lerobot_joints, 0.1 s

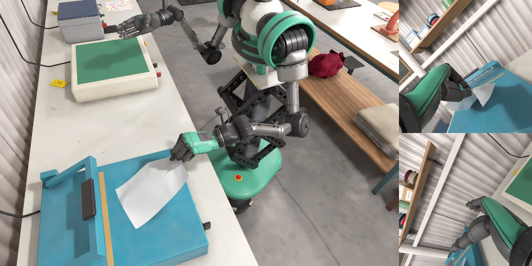R joints 21 6 -9 133 17 -58 101, 534 -76 382, 53 84 9, 84 -51 -18, 96, tips 15 -12 123, 21 106 124, 4 106 125, -13 107 122, -28 104 102. L joints 0 27 32 117 52 -45 -18, 523 445 213, 68 1 -74, -74 1 -68, 0, tips 15 -37 126, 17 -50 125, 6 -44 72, -10 -40 64, -21 -39 58. Torso joints 265. Camera 616 929 844, -23 -65 -73, -95 32 1
{"right_j1.pos": 21.4, "right_j2.pos": 6.2, "right_j3.pos": -9.2, "right_j4.pos": 132.8, "right_j5.pos": 17.1, "right_j6.pos": -58.4, "right_j7.pos": 100.6, "right_grip.pos": 100, "right_thumb_x.pos": 14.9, "right_thumb_y.pos": -12.0, "right_thumb_z.pos": 123.1, "right_index_x.pos": 21.1, "right_index_y.pos": 105.6, "right_index_z.pos": 124.2, "right_middle_x.pos": 3.9, "right_middle_y.pos": 106.3, "right_middle_z.pos": 125.3, "right_ring_x.pos": -12.6, "right_ring_y.pos": 106.7, "right_ring_z.pos": 121.6, "right_little_x.pos": -28.1, "right_little_y.pos": 104.4, "right_little_z.pos": 102.2, "left_j1.pos": 0.1, "left_j2.pos": 27.4, "left_j3.pos": 32.3, "left_j4.pos": 116.8, "left_j5.pos": 52.3, "left_j6.pos": -45.5, "left_j7.pos": -18.5, "left_grip.pos": 0, "left_thumb_x.pos": 14.9, "left_thumb_y.pos": -37.5, "left_thumb_z.pos": 125.9, "left_index_x.pos": 17.5, "left_index_y.pos": -49.9, "left_index_z.pos": 125.2, "left_middle_x.pos": 6.3, "left_middle_y.pos": -43.8, "left_middle_z.pos": 72.0, "left_ring_x.pos": -9.8, "left_ring_y.pos": -39.9, "left_ring_z.pos": 64.5, "left_little_x.pos": -21.2, "left_little_y.pos": -38.9, "left_little_z.pos": 58.0, "t1.pos": 264.6}

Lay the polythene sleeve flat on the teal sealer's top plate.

{"right_j1.pos": 21.3, "right_j2.pos": 6.1, "right_j3.pos": -9.2, "right_j4.pos": 132.8, "right_j5.pos": 16.9, "right_j6.pos": -58.4, "right_j7.pos": 100.6, "right_grip.pos": 100, "right_thumb_x.pos": 14.9, "right_thumb_y.pos": -12.0, "right_thumb_z.pos": 123.1, "right_index_x.pos": 21.1, "right_index_y.pos": 105.6, "right_index_z.pos": 124.2, "right_middle_x.pos": 3.9, "right_middle_y.pos": 106.3, "right_middle_z.pos": 125.3, "right_ring_x.pos": -12.6, "right_ring_y.pos": 106.7, "right_ring_z.pos": 121.6, "right_little_x.pos": -28.1, "right_little_y.pos": 104.3, "right_little_z.pos": 102.2, "left_j1.pos": -12.1, "left_j2.pos": 21.0, "left_j3.pos": 34.6, "left_j4.pos": 116.8, "left_j5.pos": 72.3, "left_j6.pos": -28.9, "left_j7.pos": -40.9, "left_grip.pos": 0, "left_thumb_x.pos": 15.3, "left_thumb_y.pos": -44.3, "left_thumb_z.pos": 124.7, "left_index_x.pos": 17.5, "left_index_y.pos": -45.7, "left_index_z.pos": 124.2, "left_middle_x.pos": 6.3, "left_middle_y.pos": -43.8, "left_middle_z.pos": 72.4, "left_ring_x.pos": -9.9, "left_ring_y.pos": -40.1, "left_ring_z.pos": 65.1, "left_little_x.pos": -20.6, "left_little_y.pos": -38.9, "left_little_z.pos": 58.7, "t1.pos": 264.8}
